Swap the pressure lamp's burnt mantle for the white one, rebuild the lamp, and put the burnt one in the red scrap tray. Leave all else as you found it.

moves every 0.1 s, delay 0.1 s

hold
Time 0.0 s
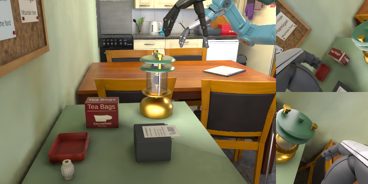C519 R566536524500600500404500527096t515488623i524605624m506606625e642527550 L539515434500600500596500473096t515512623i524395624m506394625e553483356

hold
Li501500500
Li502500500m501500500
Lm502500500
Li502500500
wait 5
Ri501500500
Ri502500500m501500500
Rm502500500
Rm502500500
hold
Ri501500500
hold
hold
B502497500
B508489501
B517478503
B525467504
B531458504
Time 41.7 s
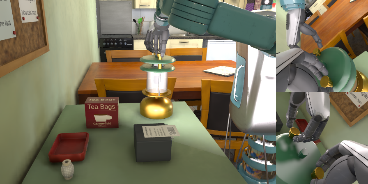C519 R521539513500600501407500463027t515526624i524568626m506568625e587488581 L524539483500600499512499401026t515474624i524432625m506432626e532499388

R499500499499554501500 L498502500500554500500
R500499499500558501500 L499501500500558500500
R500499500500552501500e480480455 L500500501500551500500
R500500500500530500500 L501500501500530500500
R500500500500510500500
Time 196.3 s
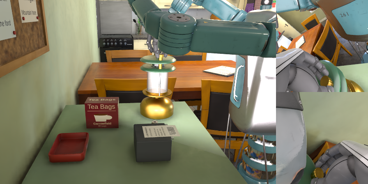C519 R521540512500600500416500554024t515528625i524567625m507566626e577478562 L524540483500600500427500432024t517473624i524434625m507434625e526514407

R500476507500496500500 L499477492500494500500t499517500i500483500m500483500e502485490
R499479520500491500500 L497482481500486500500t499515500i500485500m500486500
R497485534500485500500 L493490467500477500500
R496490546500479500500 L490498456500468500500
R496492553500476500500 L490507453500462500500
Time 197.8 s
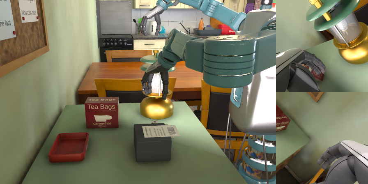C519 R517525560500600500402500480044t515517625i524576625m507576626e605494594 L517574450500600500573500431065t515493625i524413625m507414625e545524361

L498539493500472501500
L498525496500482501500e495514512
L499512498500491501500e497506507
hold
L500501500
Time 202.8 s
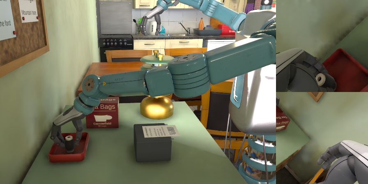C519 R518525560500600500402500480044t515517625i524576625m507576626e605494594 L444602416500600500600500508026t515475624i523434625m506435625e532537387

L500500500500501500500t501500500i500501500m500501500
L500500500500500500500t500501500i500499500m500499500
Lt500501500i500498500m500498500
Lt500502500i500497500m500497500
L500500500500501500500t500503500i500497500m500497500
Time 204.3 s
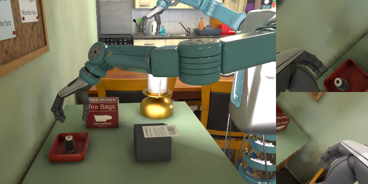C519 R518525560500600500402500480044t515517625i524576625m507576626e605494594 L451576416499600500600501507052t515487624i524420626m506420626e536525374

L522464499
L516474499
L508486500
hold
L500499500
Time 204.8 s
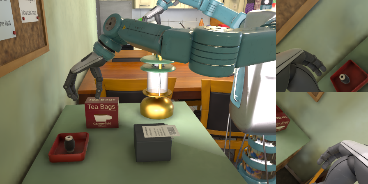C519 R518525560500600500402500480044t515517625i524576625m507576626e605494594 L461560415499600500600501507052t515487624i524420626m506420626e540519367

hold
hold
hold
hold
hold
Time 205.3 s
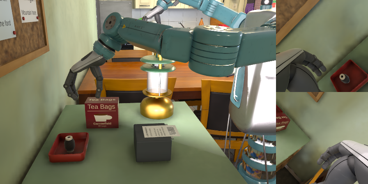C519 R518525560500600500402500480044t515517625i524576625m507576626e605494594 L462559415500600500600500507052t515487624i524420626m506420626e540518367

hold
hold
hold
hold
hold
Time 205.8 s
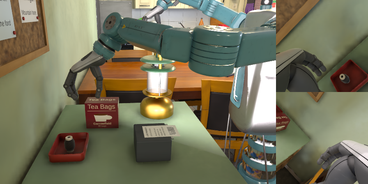C519 R518525560500600500402500480044t515517625i524576625m507576626e605494594 L462559415500600500600500507052t515487624i524420626m506420626e540518367

done
